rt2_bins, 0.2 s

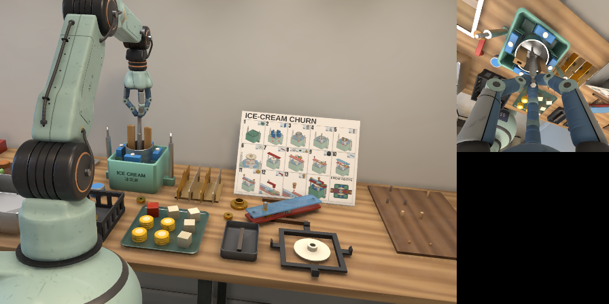R 553 -67 264, 0 0 -100, -16 -99 0, 5, tips 0 -11 145, 10 6 146, -8 5 146. Base. Camera -745 -293 679, 92 -6 -39, -4 -100 5

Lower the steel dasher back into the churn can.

0 128 128 124 128 128 128 217 128 128 128 128 128 128 128 128 128 128 128 128
